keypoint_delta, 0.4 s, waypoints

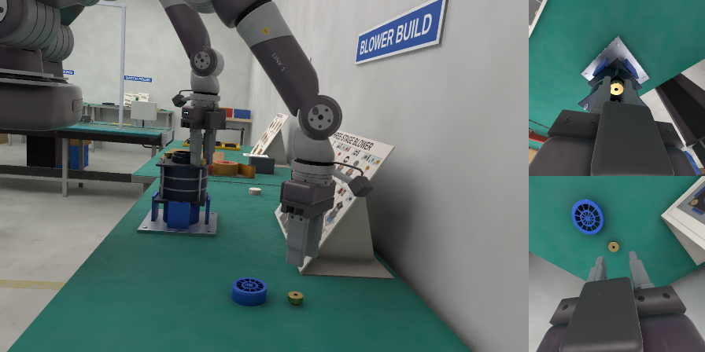R 85 239 624, -1 100 0, 53 1 85, 43. L -135 149 939, 1 100 0, -73 0 -69, 24. Base. Camera 326, 2 18 98, 100 -9 0

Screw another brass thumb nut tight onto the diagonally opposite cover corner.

R500500500 L498502499514500536489500467 B500500500
